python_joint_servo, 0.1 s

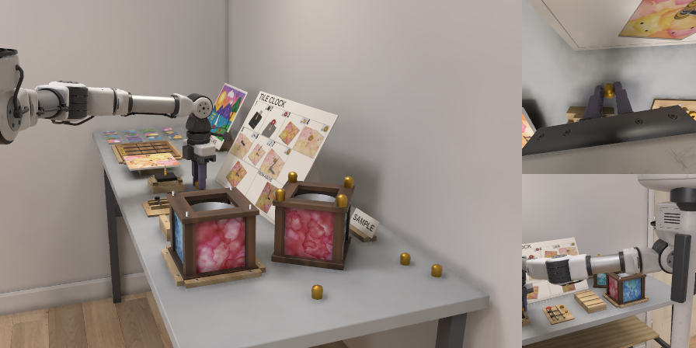R joints -49 85 95 60 92 83 -4, 859 207 16, 0 0 -100, -13 -99 0, 20. Torso joints 622. Base. Camera -59 -1013 504, 66 69 -29, 73 -69 1
arm.servo_j([-0.850, 1.477, 1.661, 1.051, 1.609, 1.448, -0.076])
arm.gripper.move(0.020)
torso.move(0.622)
base.move(0.000, 0.000, 0.000)

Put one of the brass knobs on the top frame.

arm.servo_j([-0.857, 1.498, 1.650, 1.065, 1.597, 1.467, -0.082])
arm.gripper.move(0.000)
